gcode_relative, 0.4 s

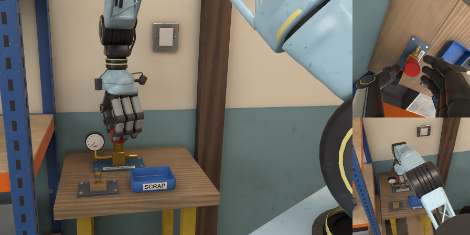R 801 -121 113, 0 0 -100, -100 3 0, 56, tips 0 -41 176, 30 38 178, 0 38 178, -30 38 178. Camera -7 376 398, 72 -65 -25, -66 -75 3

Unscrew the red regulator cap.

G91 G1 X-0.3 Y0.1 Z-3.5
